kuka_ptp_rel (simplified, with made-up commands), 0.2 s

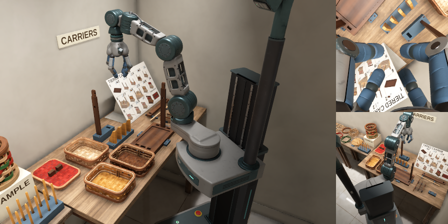R joints 81 -29 9 68 0 104 2, 304 -431 1188, -1 1 -100, 60 -80 -1, 40, tips 0 -29 157, 29 0 157, 0 29 158, -30 0 157. Torso joints 584. Base. Camera 631 763 1646, -39 -78 -49, -90 44 2

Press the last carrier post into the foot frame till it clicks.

PTP_REL {A1 -5.84, A2 3.41, A3 7.80, A4 -9.72, A5 0.00, A6 1.94, A7 2.43}
GRIP(39.4)
